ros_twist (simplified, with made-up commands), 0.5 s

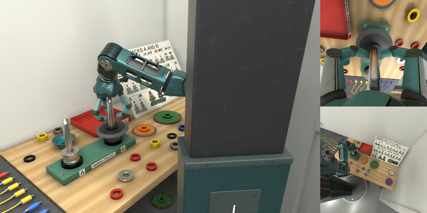R 223 309 118, 0 0 -100, -92 -38 -1, 35, tips 0 -25 136, 22 13 136, -23 13 137. Base. Camera -628 198 541, 91 -6 -41, -7 -100 -1

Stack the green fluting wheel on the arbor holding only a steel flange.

twist: {linear: {x: 0.007, y: -0.009, z: 0.177}, angular: {x: 0.00, y: 0.01, z: -0.01}}
gripper: {position: 0.064}
thumb: {thumb_x: 0.000, thumb_y: -0.027, thumb_z: 0.023}
index: {index_x: 0.025, index_y: 0.015, index_z: 0.023}
middle: {middle_x: -0.024, middle_y: 0.012, middle_z: 0.022}
cmd_vel: {linear: {x: 0.000, y: 0.000}, angular: {z: 0.000}}
